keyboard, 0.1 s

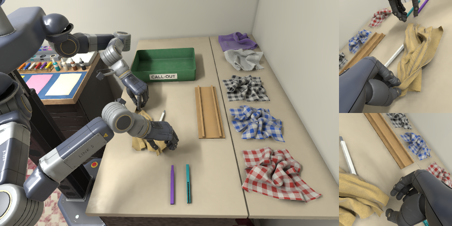R -68 589 452, -1 100 0, 90 0 44, 27, tips 15 26 124, 21 68 126, 4 68 126, -13 68 121, -27 71 109. L -176 608 679, 1 99 -12, -84 7 53, 0, tips 14 -44 123, 22 -52 126, 2 -49 127, -12 -47 121, -28 -49 109. Base. Camera 641, -5 70 72, 100 7 0

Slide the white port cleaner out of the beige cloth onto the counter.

R> d1 f4 w4 q1
